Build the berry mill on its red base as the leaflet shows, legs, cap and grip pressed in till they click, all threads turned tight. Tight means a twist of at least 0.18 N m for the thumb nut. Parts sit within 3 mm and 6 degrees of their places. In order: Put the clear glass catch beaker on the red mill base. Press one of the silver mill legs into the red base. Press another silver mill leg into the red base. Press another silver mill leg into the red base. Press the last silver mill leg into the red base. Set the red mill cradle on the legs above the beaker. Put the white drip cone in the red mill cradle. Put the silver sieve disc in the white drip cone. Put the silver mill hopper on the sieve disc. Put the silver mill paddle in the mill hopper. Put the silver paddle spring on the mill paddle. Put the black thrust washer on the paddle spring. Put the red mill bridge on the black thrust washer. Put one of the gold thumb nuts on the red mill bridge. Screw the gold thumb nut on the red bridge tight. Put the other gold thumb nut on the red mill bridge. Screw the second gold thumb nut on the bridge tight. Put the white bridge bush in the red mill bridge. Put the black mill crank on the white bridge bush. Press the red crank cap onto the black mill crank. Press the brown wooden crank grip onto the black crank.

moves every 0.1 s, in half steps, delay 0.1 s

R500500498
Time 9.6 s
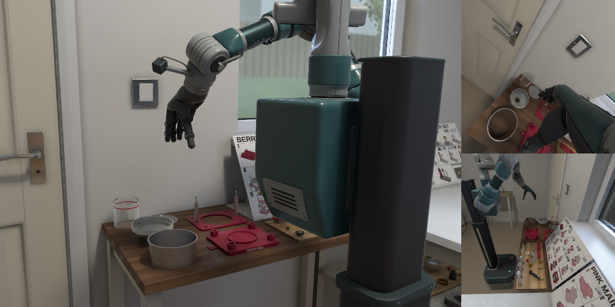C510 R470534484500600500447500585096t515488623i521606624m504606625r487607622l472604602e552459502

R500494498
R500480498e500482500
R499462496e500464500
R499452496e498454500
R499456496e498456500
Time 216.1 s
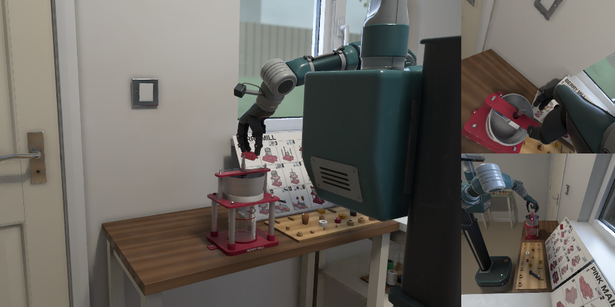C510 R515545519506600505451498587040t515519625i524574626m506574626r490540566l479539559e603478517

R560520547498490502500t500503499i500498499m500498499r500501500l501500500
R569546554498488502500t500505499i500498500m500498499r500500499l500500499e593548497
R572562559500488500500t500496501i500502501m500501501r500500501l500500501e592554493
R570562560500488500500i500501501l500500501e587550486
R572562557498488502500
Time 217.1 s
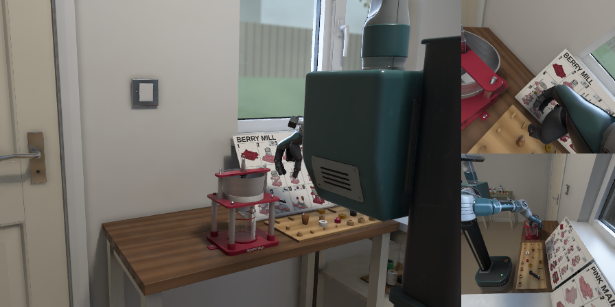C510 R548569546503600502435500576035t515522624i524572626m506572625r490540566l479539560e642500511

R572562559498488500500e537538478
R574564559498488502500
R574562559500488502500
R572560557500488502500
R568558556500490500500e508530497
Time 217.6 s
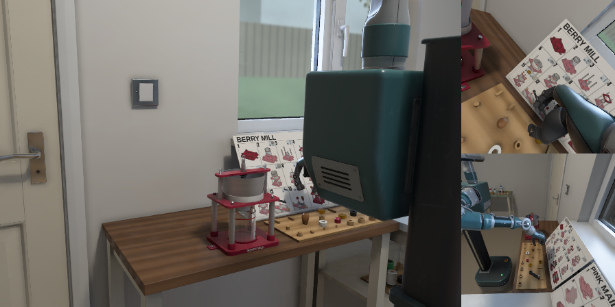C510 R567585562501600501427500569035t515522624i524572626m506572625r490540566l479539560e651508506

R563554551500490500500e500530500
R546552535500492500500e493522505
R528542522
R511526506500498500500
R502510500
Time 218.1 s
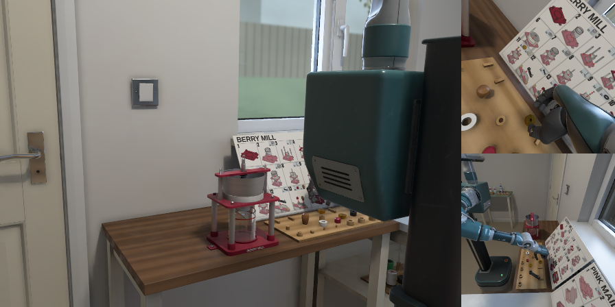C510 R580599573500600500422500563035t515522624i524572626m506572625r490540566l479539560e651513506

hold
R497498496
hold
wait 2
R499510496
R501522496
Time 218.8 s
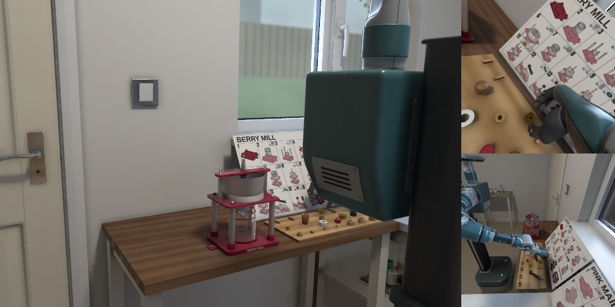C510 R581600573500600500422501563035t515522624i524572626m506572625r490540566l479539560e650514506

R501528496
R499522496
R497512496
hold
R499498496
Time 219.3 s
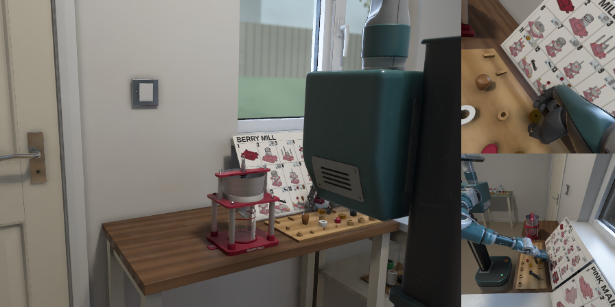C510 R581606573500600500422501563035t515522624i524572626m506572625r490540566l479539560e649516507

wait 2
Rt500505500i500494500m500495500
hold
Rt500505500i500494500m500495500
Rt500504500i500494500m500495500
Rt500504500i500494500m500495500
Rt500504500i500494500m500495500
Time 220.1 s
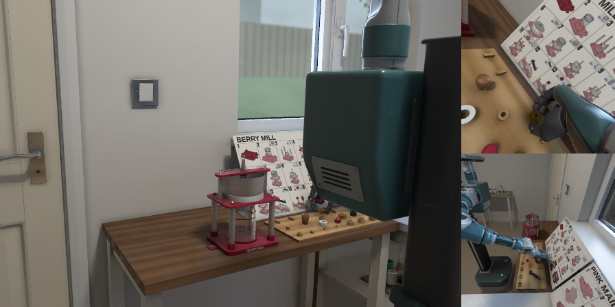C510 R581606573500600500422501563023t515527624i524565626m506566625r490540566l479539560e649516507

Rt500499500i500499499m500494500
Rt500504499i499496499m500498499
Rt501510497i499494498m500497498r500500498l500500498
Rt501513497r500500497l501500497
Rm500497498
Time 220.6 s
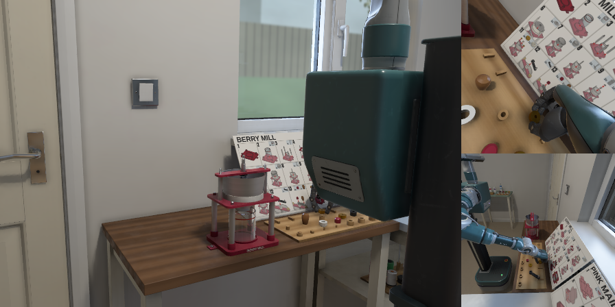C510 R581606573500600500422501563020t515527625i524562626m506562625r490540565l479539559e649516507

Ri499494498m500496498r500500497l501501497
Rr500500497
Ri499493498l500500498
Rr500500497l500500498
hold
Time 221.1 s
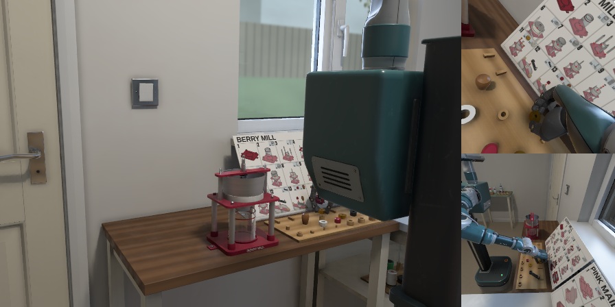C510 R581606573500600500422501563019t515528624i524562626m506562625r490540561l479540555e649516507

R497484496r500501497l500501498
R497458496
R497424494500498500500
R495400493r499501498l500501498
R483390484500496500500t502512497
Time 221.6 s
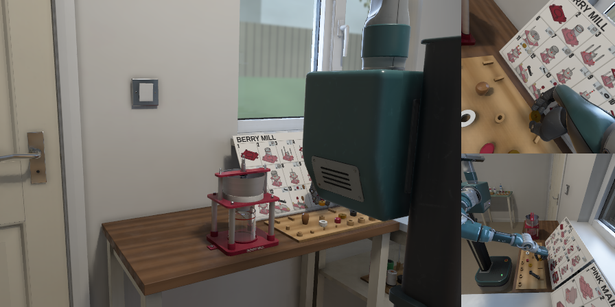C510 R581596573500600500422501562019t515528624i524561626m507562625r490541558l479541552e651514506

R467394473500492500500t502514496m499495498e514474486
R449406458500486500500t502515496i498492498m499494498r500502499e503472495
R433422448500482500500i498491497
R422438440500478500500
R417448434500476500500
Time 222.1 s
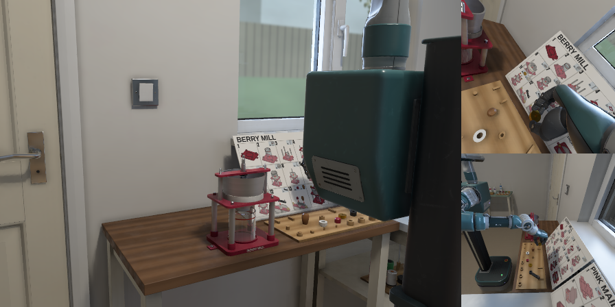C510 R570573564500600500416500554018t515529624i524562626m506562625r490543556l478542551e654507503

R414452431500476500500
R414452431500476500500
R414454431500476500500e460474527
R414454433498476500500e456470527
R414454433500478500500e452470528
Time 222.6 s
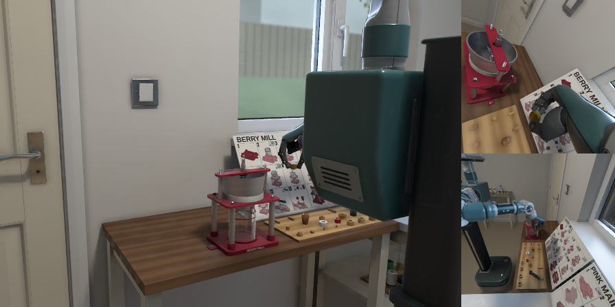C510 R548561548501600500406500535018t515529624i524561626m506562625r490543556l478542551e647503508

R414454433500478500500e446476529
R414456431500476500500e442472528
R414454431498476500500e437472526
R414454431498476500500e433472525
R414454433500476500500e430470521
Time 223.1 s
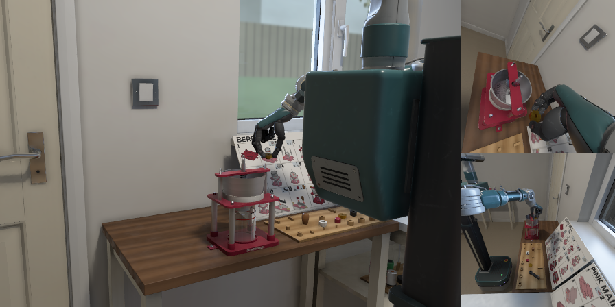C510 R527549532501600500401501516018t515529624i524561626m506562625r490543556l478542551e633495515

R416454432500476502500e426470518
R416454432500478502500
R414458431500478500500
R412466431500476500500
R421494438500478500500e420494509
